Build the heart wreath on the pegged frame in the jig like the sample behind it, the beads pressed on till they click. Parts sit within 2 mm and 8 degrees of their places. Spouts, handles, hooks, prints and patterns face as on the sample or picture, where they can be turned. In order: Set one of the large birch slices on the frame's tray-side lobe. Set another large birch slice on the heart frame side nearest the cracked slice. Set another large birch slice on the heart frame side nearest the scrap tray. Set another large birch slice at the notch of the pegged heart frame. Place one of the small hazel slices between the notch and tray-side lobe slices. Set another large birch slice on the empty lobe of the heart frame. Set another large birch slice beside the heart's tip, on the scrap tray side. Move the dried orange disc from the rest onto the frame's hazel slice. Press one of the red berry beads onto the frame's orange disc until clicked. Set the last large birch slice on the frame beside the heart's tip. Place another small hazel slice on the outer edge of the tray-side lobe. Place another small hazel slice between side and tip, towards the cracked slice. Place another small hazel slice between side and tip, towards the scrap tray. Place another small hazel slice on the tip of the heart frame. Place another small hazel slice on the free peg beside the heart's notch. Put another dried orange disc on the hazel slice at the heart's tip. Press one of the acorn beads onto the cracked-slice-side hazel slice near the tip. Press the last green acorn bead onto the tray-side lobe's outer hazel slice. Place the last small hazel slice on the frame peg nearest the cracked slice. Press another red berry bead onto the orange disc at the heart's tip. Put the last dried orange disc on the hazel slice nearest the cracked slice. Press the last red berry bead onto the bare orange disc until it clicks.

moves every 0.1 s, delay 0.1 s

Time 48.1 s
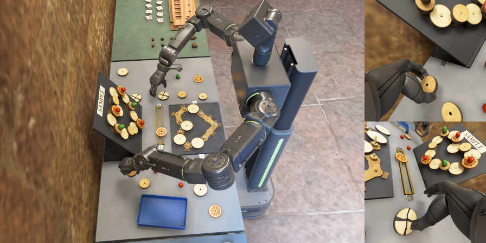C554 R467801528501600499429500430073t513496604i520582605m505582605r492534555l482533550e532741599 L451798409499600500594500465040t513488605i520436605m505435605r492466549l482466544e531723366

R448499553501525501500e494496497 L550500557501519499500
R447499551501525501500 L550500557500520499500
R446499549501525501500 L549500557500520500500i499507499r500499499l500499500
R445500548501526500500 L549500557500520500500
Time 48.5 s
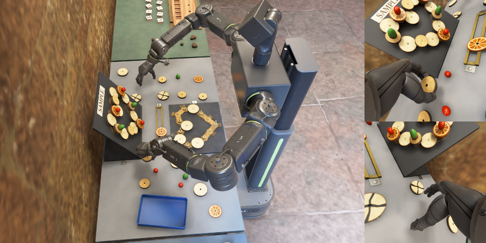C554 R449801545500600500412500453073t513496604i520582605m505582605r492534555l482533550e530740598 L466798428500600499584500446040t513488605i520436605m505435605r492465548l482465543e532723365

R444500546501526500500 L549500557501520500500
R444500546500526501500 L550500557501520499500
R444501545501525501500 L550500557501519499500e481502515
R446504544501525501500 L550500557501517499500
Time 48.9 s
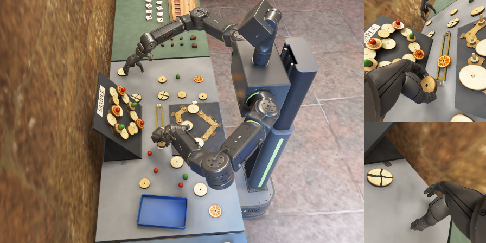C554 R431801561501600499402500480073t513496604i520582605m505582605r492534555l482533550e522742592 L482798447499600500570500429040t513488605i520436605m505435605r492465547l482465543e529724368

R452513539501523501500 L548502554500514499500
R461521531501520501500 L543504549501512499500
R475524519501515501500 L533507537501509500500
R487522509501511501500 L523509525501506500500
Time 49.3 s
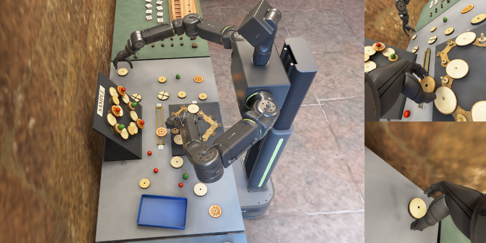C554 R416807573501600499400501503073t513496604i520582605m505582605r492534555l482533550e512746582 L496799463500600500559500420039t513488605i520437605m505435605r492465547l482465543e521728375

R496514501
hold
R501501498 L502501501
hold
